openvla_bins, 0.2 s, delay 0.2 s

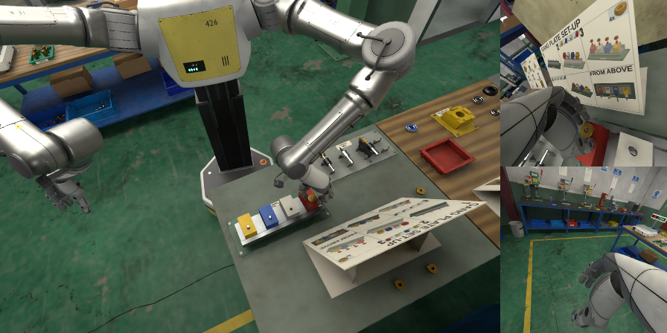R -452 103 629, 2 82 58, -94 -18 30, 51, tips 13 17 134, 26 84 135, 7 84 136, -11 43 71. L 214 106 833, 9 54 84, -94 -23 25, 33, tips 15 -26 134, 26 -75 135, 6 -75 135, -11 -43 69. Base. Camera 880, -9 -54 -84

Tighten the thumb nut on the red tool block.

128 128 128 128 128 128 124 128 128 128 128 128 128 128 128 128 128 128 128 128 128 128 122 84 59 79 128 128 128 128 128 128 128 128 128 128 128 128 128 128 128
